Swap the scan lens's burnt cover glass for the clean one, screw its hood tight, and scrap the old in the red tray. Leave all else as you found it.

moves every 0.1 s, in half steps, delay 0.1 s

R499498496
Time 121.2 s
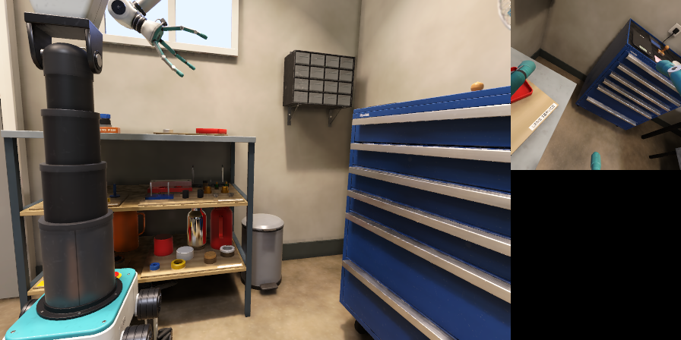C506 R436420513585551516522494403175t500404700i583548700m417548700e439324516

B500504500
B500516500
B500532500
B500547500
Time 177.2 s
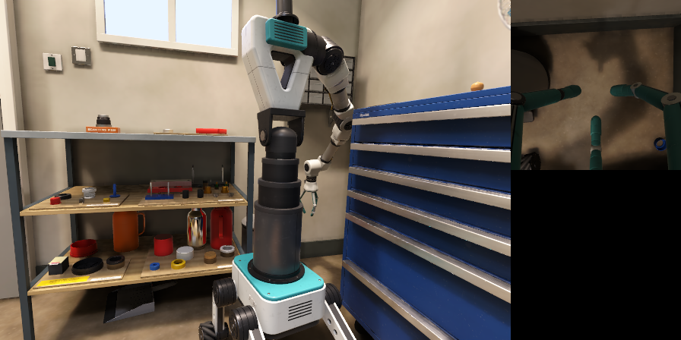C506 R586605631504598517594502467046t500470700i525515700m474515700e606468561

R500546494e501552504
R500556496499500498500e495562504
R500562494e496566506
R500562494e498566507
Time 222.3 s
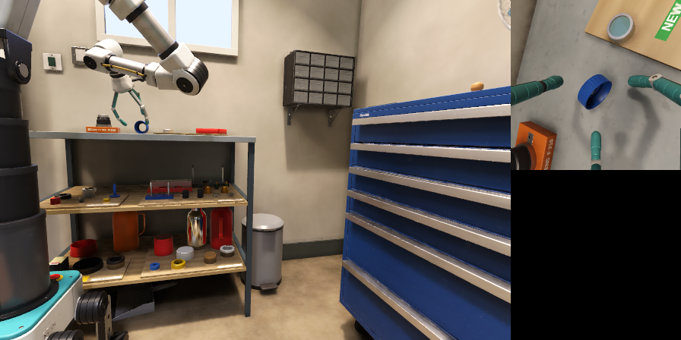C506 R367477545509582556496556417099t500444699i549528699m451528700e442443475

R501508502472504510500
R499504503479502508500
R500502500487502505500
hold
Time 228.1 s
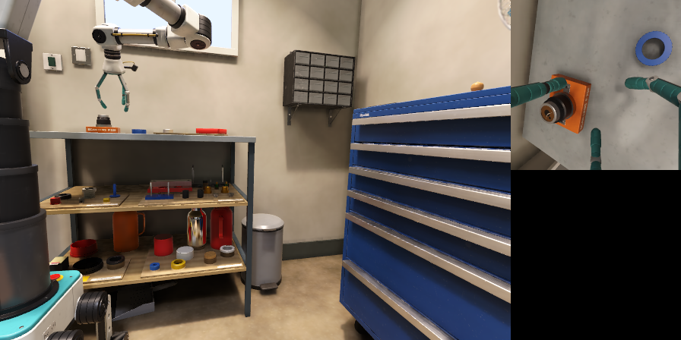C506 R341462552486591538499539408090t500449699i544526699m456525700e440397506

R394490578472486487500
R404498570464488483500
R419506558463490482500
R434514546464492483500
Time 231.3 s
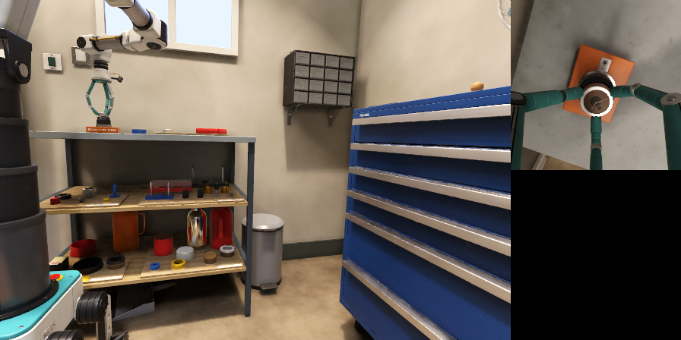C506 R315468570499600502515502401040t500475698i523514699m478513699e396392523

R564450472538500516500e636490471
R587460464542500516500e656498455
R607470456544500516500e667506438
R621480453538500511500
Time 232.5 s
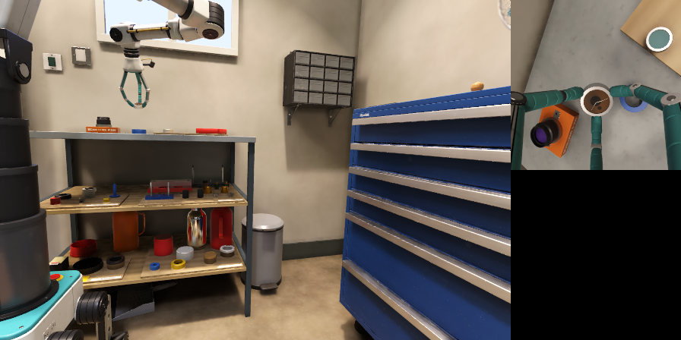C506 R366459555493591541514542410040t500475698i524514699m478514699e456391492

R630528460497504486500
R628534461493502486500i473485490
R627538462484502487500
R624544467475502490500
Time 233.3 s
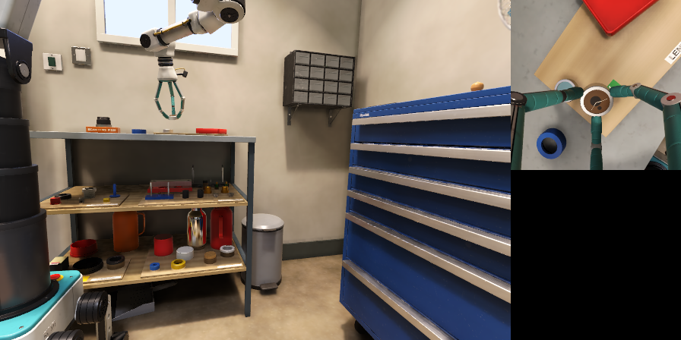C506 R409473542504597523515522404040t500475698i523514699m478514699e474387466

R540556494466500506500
R520550497476500505500e489504523
R507542497
R501528497
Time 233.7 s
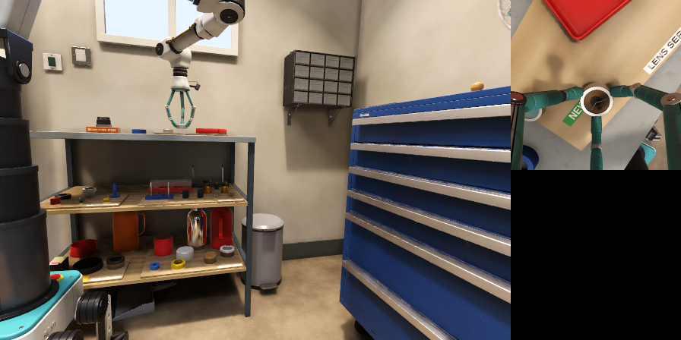C506 R418483539500600502515502401040t500475698i523514699m478514699e473388468

R499516496
R499504496
hold
hold
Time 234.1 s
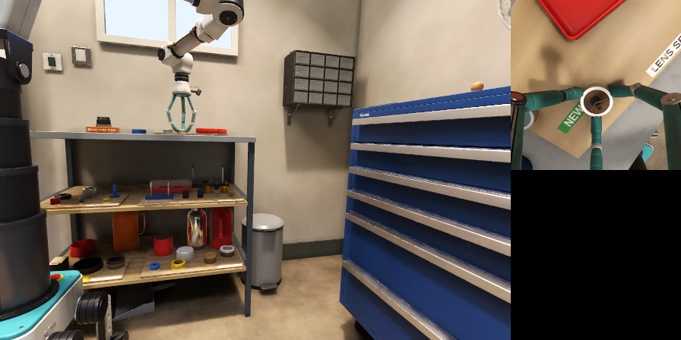C506 R418487539500600500515500401040t500475698i523514699m478514699e472388469

R499498498500504500500t500509498i486493496m513493496
R499498498500508500500t500501500i500500501m500500501
Rt500499500i501500500m499500500
R497496497502504499500t500498500i501501500m499501500
R497486497504498499500i501501499m499501499
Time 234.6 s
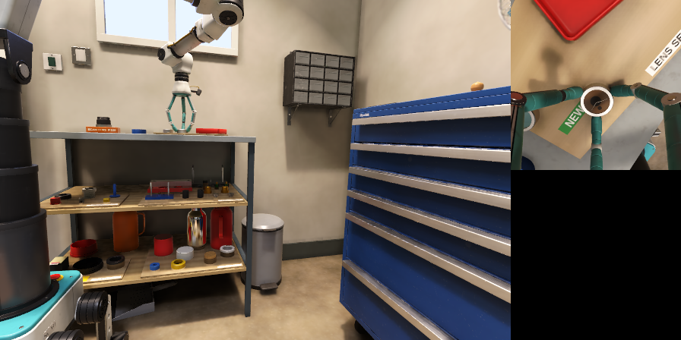C506 R418487539500600500512500401043t500473699i525515700m476515700e472388469

R495472498510494498500t500498500i502501500m498501500
R488462502518494496500t500491500i507504500m492504500
R478460508524496495500t500485500i511506500m487506500
R458460524530498495500t500482501i515508500m484508500
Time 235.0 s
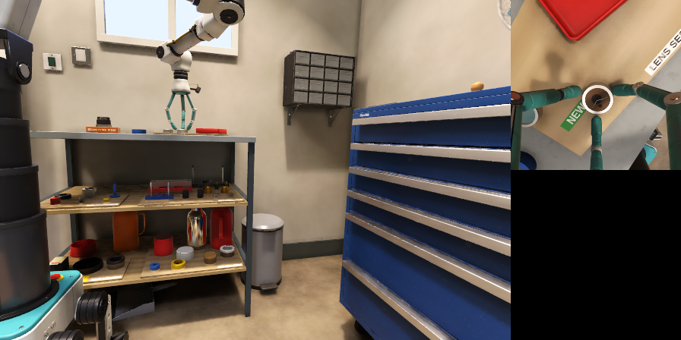C506 R418484540501600504514504401051t500469699i528517699m473516699e473388467

R438464540532498494500t500486501i512507500m487507500
R420472560519500499500
R411484569503500503500
R421498570485500506500
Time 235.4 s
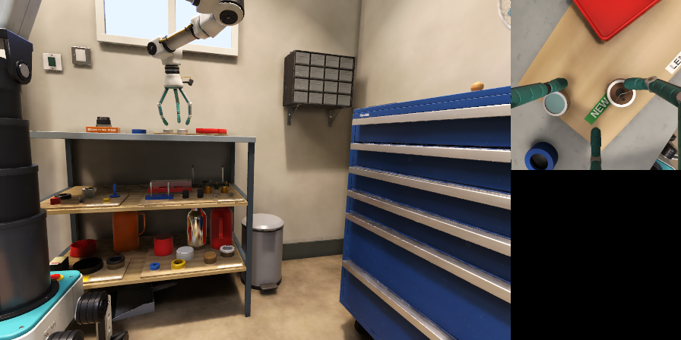C506 R409478546504598520516519403088t500449700i543525699m456525699e472388470

R437510555474500505500e438504591
R456516538472500504500
R474518522475500503500
R485518512484500502500
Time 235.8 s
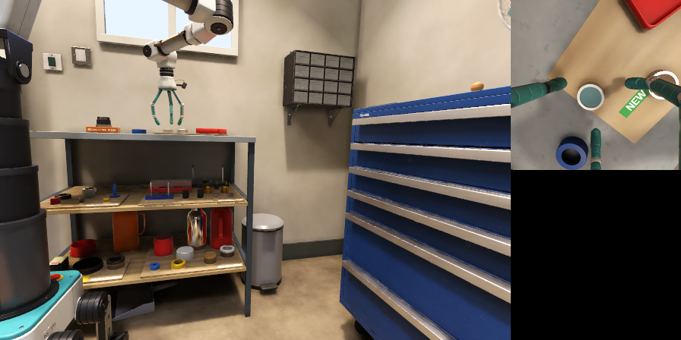C506 R398479556501600509515508401089t500449700i544526699m456526699e462390486

R493516505490500502500
R497512499
hold
hold
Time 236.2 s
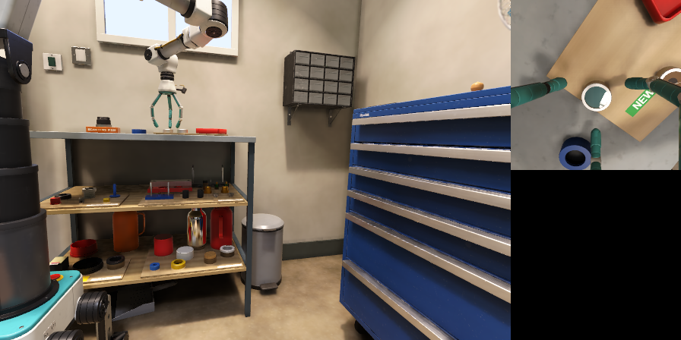C506 R397483557500600501515501401089t500449700i544526699m456526699e458391490

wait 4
R499496498
hold
hold
R499510496t500506500i495497500m505497500
R499522496t500511500i490494500m510494500
R499524496t500512500i490494500m510494500
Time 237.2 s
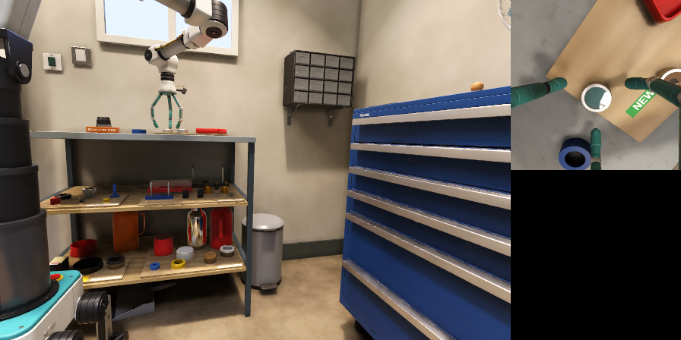C506 R397483557500600501515501401087t500450700i543525699m457525699e458391490

Rt500512500i490494500m510494500
Rt500512500i490494500m510494500
Rt500512500i490494500m510494500
Rt500505500i491495500m509495500
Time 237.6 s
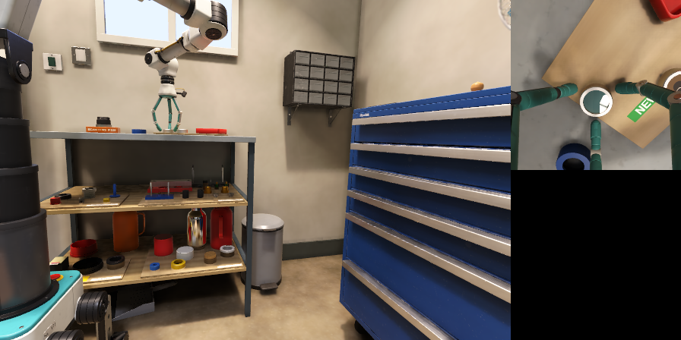C506 R397486557500600500515501401055t500467700i530517699m470517699e457392491

Rt500504500i496498500m504498500
Rt500505499i496498499m504498499
Rt500513497i487492496m514492496
Rt500520494i477486492m524486492
Rt500521493i474485490m526484490
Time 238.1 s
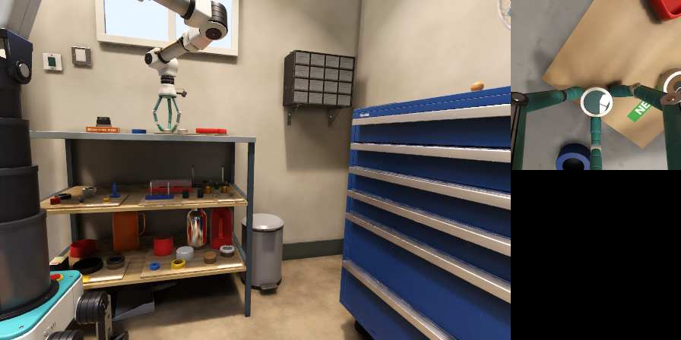C506 R397486557500600501515501401041t500475699i524514699m476514699e457392491

Rt500519494i475486491
Ri476486492m525485491
R499488496i476485491m526484490
R499470496502500499500i475485491
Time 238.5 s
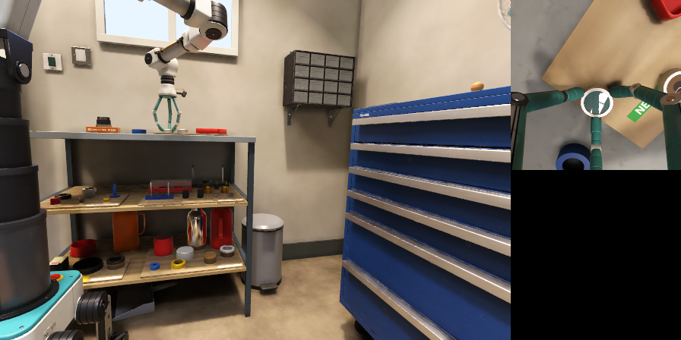C506 R397486557500600501515501401040t500476699i523514699m476514699e457392491

R492452496508500499500
R480442497518500497500
R460440496530500500500
R441442496539500501500
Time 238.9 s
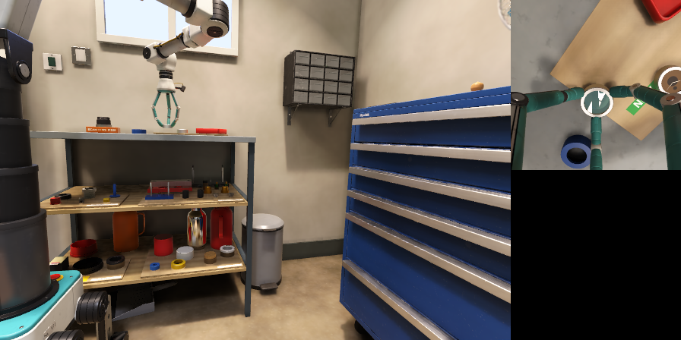C506 R395480557500600506515506401040t500476699i523514699m476514699e459391489

R418444498544500503500
R400446501545498507500
R385450506541498508500e480508522
R375454508532498512500
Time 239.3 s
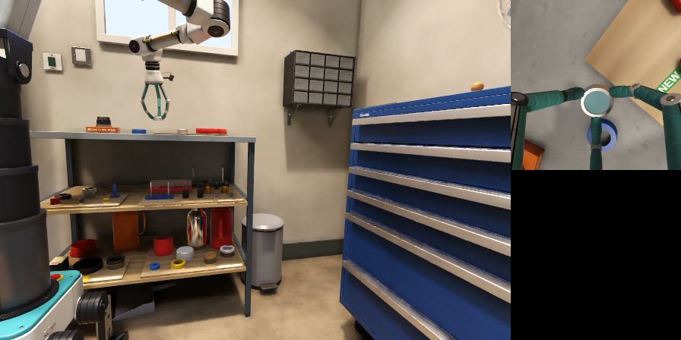C506 R382471560499595530515530406039t500476699i523514699m476514699e460391488

R370458512522498513500
R367462515511498513500
R366466518504498511500
R366470518498498511500
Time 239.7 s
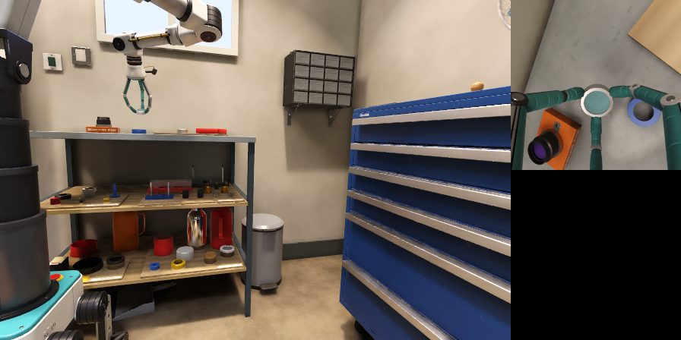C506 R361464563492591541513542410039t500476699i523514699m476514699e452392496

R364476519491498510500
R363480521481498505500e389486573
R365486522472498500500
R372490522463498492500
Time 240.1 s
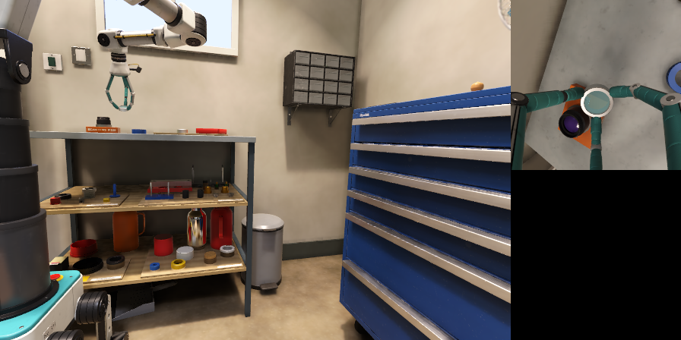C506 R339461566488593535512537408039t500476699i523514699m476514699e436393509

R385498519460498489500
R400504518460500485500
R421514512465500485500
R441520509470500488500i474486491
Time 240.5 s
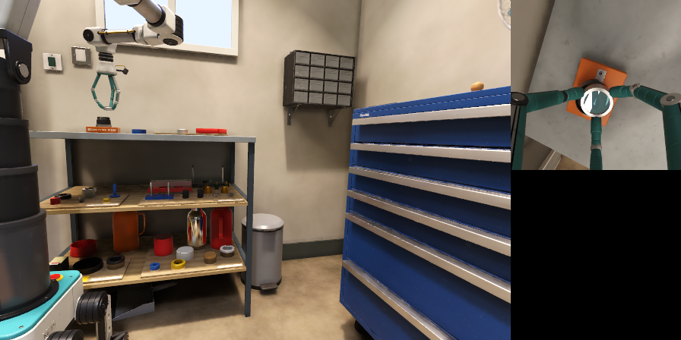C506 R321462569494599513514514402039t500476699i523514699m476514699e411389520

R463524505479500491500
R482526503487500494500
R494520500494500496500
hold
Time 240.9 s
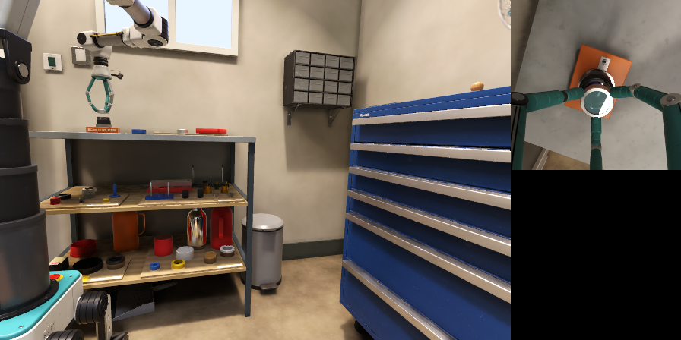C506 R315466570499600501515501401039t500476699i523514699m476514699e396390523

hold
R499500496
hold
hold
R497502499
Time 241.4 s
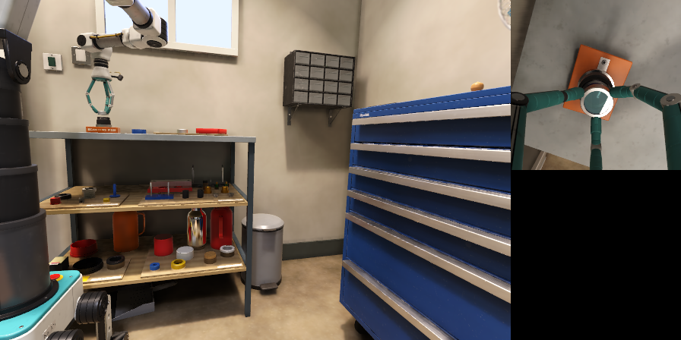C506 R315467570500600500515500401039t500476699i523514699m476514699e395390523

R498506501
R498512501
R498514501
R497514499
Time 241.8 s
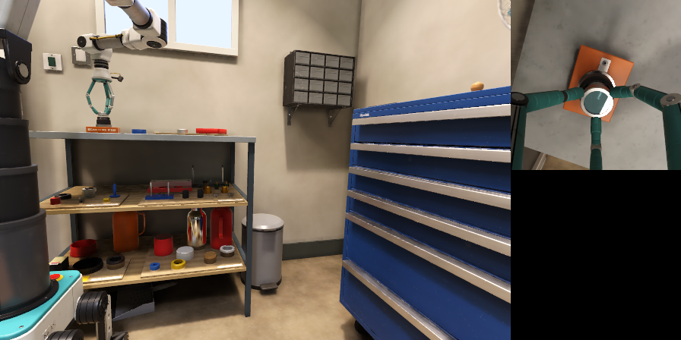C506 R315469570500600500515500401039t500476699i523514699m476514699e395391523

R497512499
R499508498
R499506498
hold
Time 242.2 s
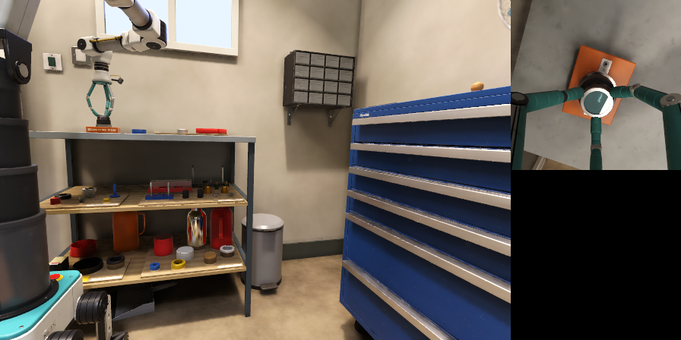C506 R315471570500600500515500401039t500476699i523514699m476514699e394392523

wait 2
R499498498500504500500t500509498i487493496m514492496
R499498498500506500500t500499500i500500501m500500501
R499498498500506500500i501500500m499500500
R499494496t500499500i501501500m499501500
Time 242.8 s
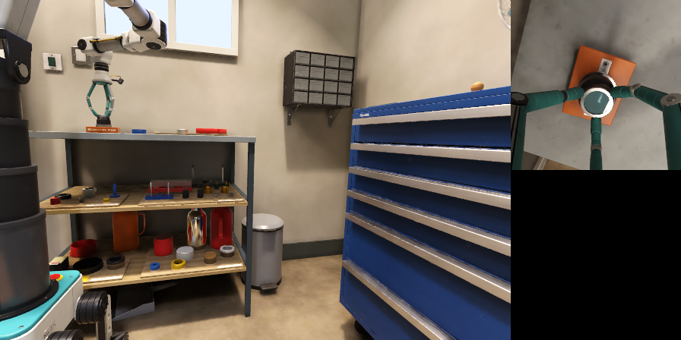C506 R315471570500600500513500401041t500475699i523515699m475515700e394393523

R499482496504498500500t500499499i501501499m499501499
R502466493510494503500t500498500i502501500m498501500
R511454490520494508500t500491500i507504500m493503500e556476496
R523448483528496513500t500485501i512506500m489506500e588480489
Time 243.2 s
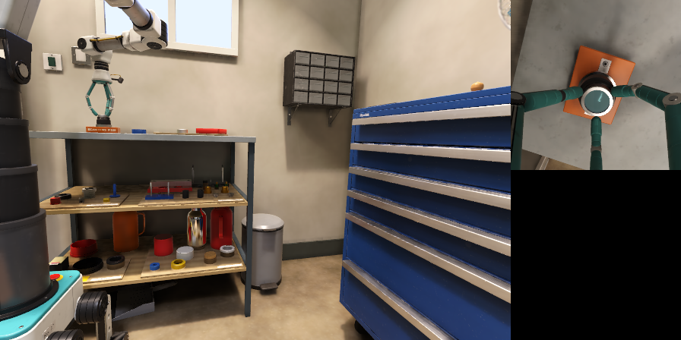C506 R315469570499600502513502401046t500473698i525516699m473516699e396392523

R545452473536498517500t500482501i515508500m486508500
R566458460541500519500t500482500i516508500m485509500
R592472449542500516500t500483500i515508500m486508500
R609486438542500514500i509505500
